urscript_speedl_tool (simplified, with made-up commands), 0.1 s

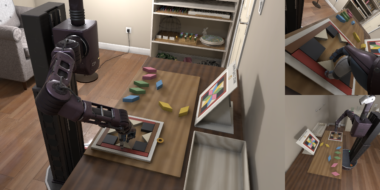R -54 784 832, -3 99 -14, 28 14 95, 38, tips 12 14 104, 20 64 106, 5 64 105, -8 34 55, -18 33 49. Base. Camera 824, 2 54 84, 100 -3 0

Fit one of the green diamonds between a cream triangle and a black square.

speedl(in_tool([-0.009, -0.001, -0.060, 0.00, 0.01, 0.09]), a=5)
rq_move(137)
set_thumb([0.000, 0.000, 0.000])
set_index([0.000, 0.000, 0.000])
set_middle([0.000, 0.000, 0.000])
set_ring([0.000, 0.000, 0.000])
set_little([0.000, 0.000, 0.000])
set_base([0.000, 0.000, 0.00])
